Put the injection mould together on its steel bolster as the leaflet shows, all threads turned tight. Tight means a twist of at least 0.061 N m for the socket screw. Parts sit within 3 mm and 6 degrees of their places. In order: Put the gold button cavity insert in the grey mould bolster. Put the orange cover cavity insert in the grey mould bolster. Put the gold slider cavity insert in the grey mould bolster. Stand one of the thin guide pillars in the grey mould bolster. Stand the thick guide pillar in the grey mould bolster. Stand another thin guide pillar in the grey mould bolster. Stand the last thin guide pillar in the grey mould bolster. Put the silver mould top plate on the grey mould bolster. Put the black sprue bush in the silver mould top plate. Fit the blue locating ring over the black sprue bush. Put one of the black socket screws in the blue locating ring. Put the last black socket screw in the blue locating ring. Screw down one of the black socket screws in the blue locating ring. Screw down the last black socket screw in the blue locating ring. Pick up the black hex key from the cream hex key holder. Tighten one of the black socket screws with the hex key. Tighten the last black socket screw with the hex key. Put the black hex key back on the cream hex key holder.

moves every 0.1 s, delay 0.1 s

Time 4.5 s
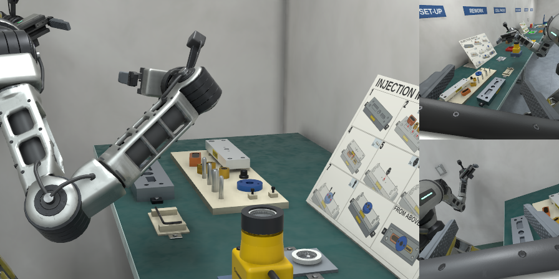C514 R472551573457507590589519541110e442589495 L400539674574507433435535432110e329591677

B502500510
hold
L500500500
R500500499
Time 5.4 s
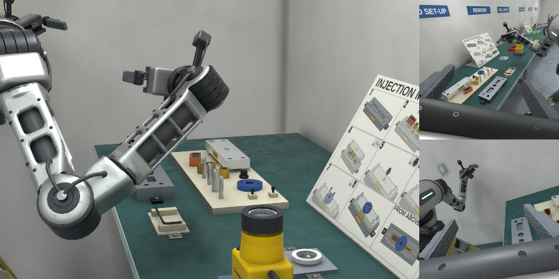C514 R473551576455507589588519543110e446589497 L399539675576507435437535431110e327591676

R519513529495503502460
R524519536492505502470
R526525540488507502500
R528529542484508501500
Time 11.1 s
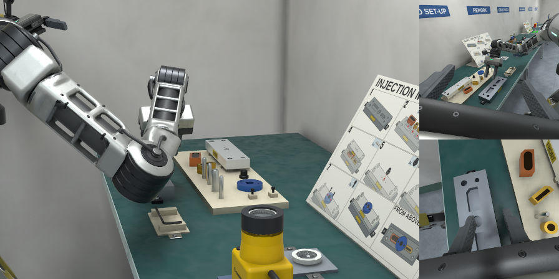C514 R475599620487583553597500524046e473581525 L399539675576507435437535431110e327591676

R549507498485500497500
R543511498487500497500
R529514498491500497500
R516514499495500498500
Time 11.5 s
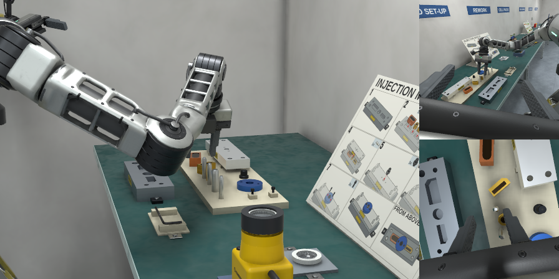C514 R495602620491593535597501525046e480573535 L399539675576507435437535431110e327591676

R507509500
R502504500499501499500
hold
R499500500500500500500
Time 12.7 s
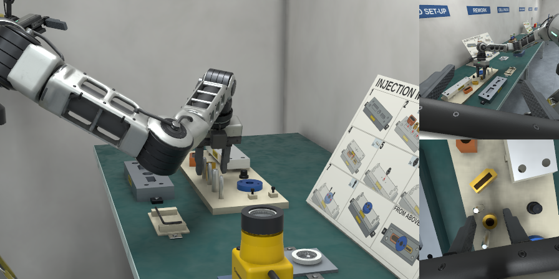C514 R500611619492595530597500524046e479574537 L399539675576507435437535431110e327591676

R500500500500500500460
R500500500500500500460
R500500500500500500461
hold
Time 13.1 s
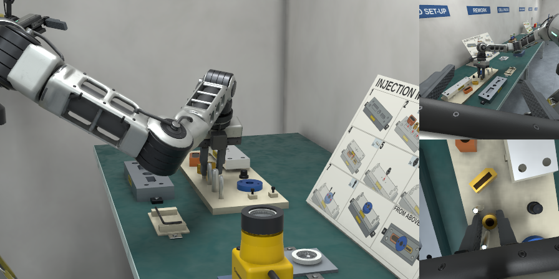C514 R500611619492595530597500524023e479574537 L399539675576507435437535431110e327591676

R500498500
R500490500
R499480500
R496469500500501500500e504493503
R491462500500502500500
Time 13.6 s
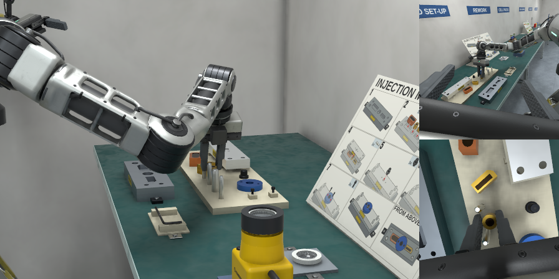C514 R499607619492595530597500524023e480573537 L399539675576507435437535431110e327591676

R479461501500503500500
R467464502500505500500
R457476502500507500500e504492500
R451490502500508500500e502496500
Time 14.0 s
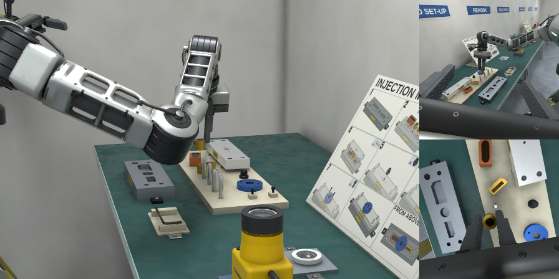C514 R491591620494595530598500519023e482570539 L399539675576507435437535431110e327591676

R451507501500508501500
R455520502500508501500
R466531502500506501500
R477535501500504500500
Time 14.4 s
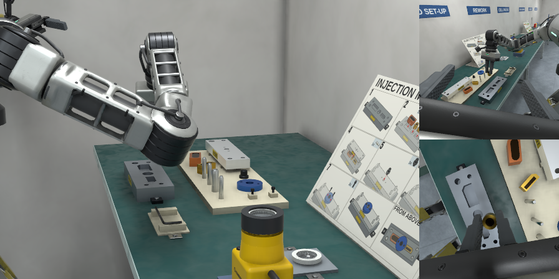C514 R471593620498595531600500507023e481572539 L399539675576507435437535431110e327591676

R488531500
R495522500
R499511500
hold
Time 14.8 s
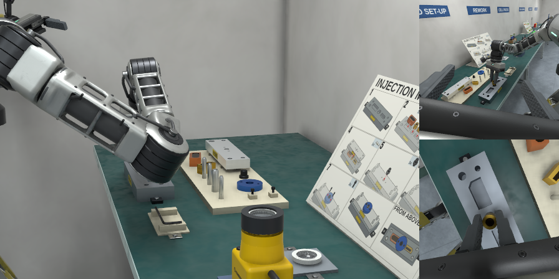C514 R464605621499595531600500504023e477578537 L399539675576507435437535431110e327591676

R500500500
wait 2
R500500500
R500501500
R500503499
R500505499
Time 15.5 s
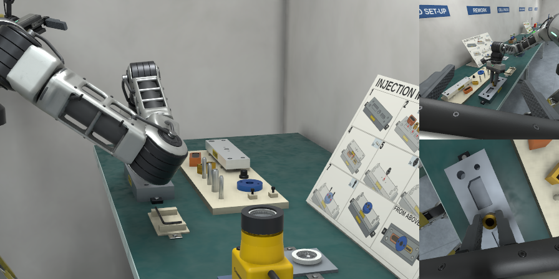C514 R464607621499595531600500504023e477579537 L399539675576507435437535431110e327591676

R500506500
R500506500
R501505500
R501505500
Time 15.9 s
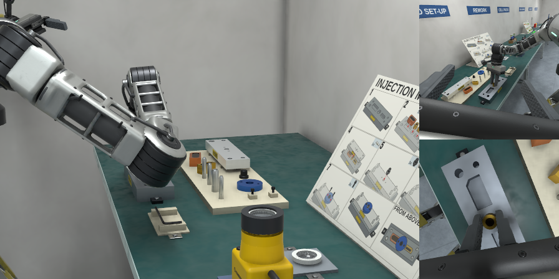C514 R464609620499595531600500504023e476579536 L399539675576507435437535431110e327591676

R500504500
hold
hold
R500501500500500500510
hold
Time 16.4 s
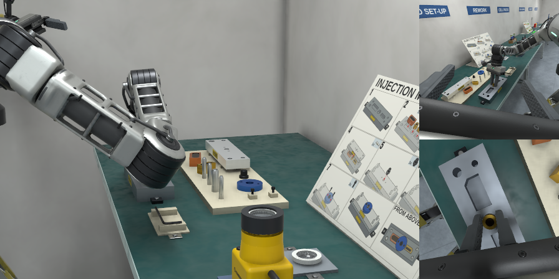C514 R464610620499595531600500504023e476580536 L399539675576507435437535431110e327591676

hold
hold
R501495502501500501500
R504487505502500501500
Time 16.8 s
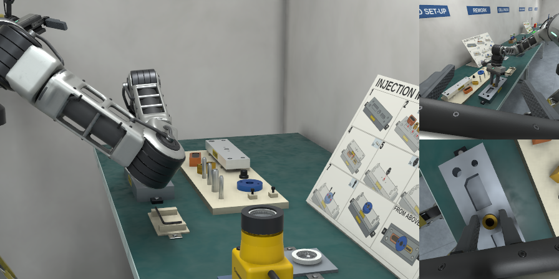C514 R464610620499595531600500504033e476580535 L399539675576507435437535431110e327591676

R512483516507501500500
R523486532514501500500
R532491543519501500517
R536495547521501500500
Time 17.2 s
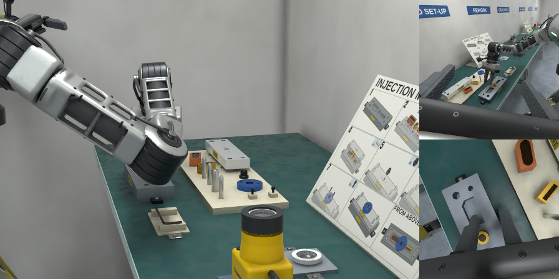C514 R471604630498590544600500503033e477579537 L399539675576507435437535431110e327591676

R536499546521501500500
R535502544520501500500
R529505536517501500500
R520507525512501500500
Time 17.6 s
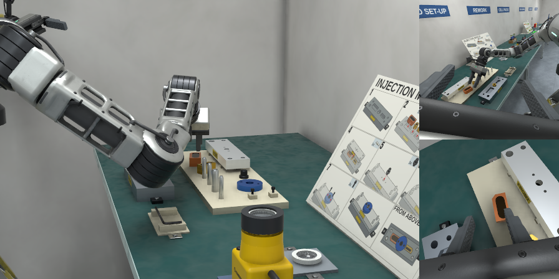C514 R486604649499573568600500502050e475582542 L399539675576507435437535431110e327591676

R511507514507501499500
hold
R501501501
hold
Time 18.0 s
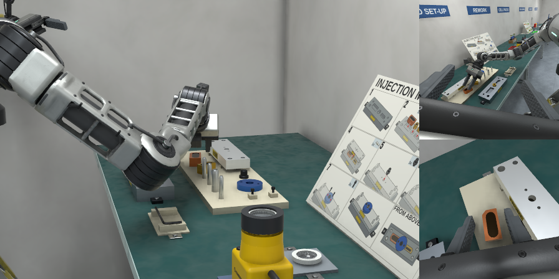C514 R490606655500567574600500501050e473584545 L399539675576507435437535431110e327591676

hold
R500507500
R500513500
R500511500
hold
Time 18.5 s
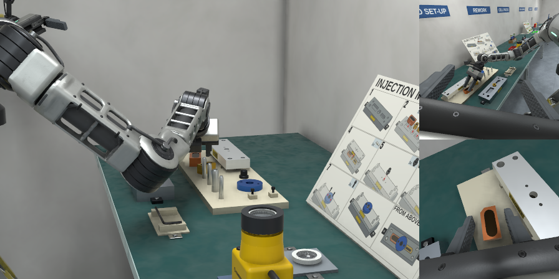C514 R490610655500567574600500501050e472585545 L399539675576507435437535431110e327591676

hold
R500500500500500501460
R500500500500500501460
R500500500500500500460
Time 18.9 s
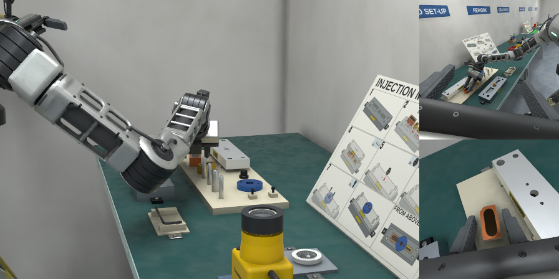C514 R490610655499567574600500501029e472585545 L399539675576507435437535431110e327591676

R500500500500500500490
R499499499500500500490
R495493497500499500490
R490486493500498500500
R479482485501495500500
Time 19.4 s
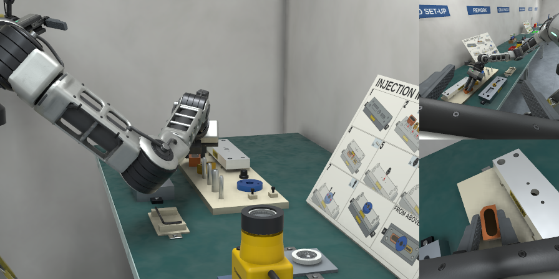C514 R489610654499567574600500501027e472585544 L399539675576507435437535431110e327591676

R468484477501492500500e497502477
R461489471500491500500
R458493469500490500500
R459497470500490500500
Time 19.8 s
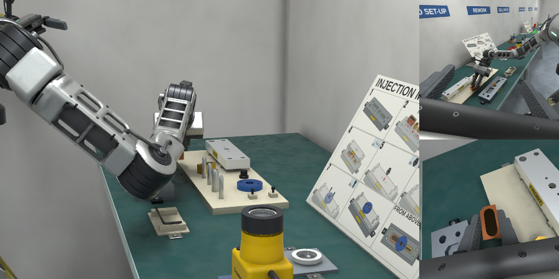C514 R477603645492567574599500511028e471585535 L399539675576507435437535431110e327591676

R464501474500491500500
R474506482500494500500
R484508489500496501500
R493506495
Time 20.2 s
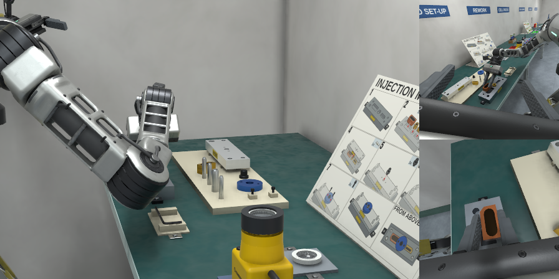C514 R462604634483567572597500523028e469586525 L399539675576507435437535431110e327591676

hold
hold
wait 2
R500500500
R500502500
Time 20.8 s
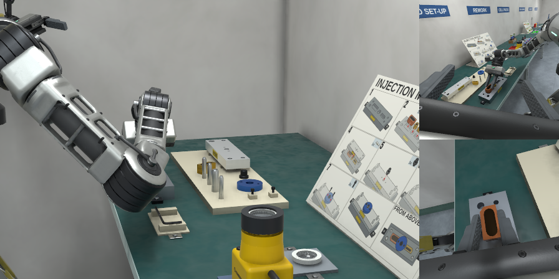C514 R461605633482567572597500525028e468586523 L399539675576507435437535431110e327591676

R500504500
R500505500
R500505500
R500505500
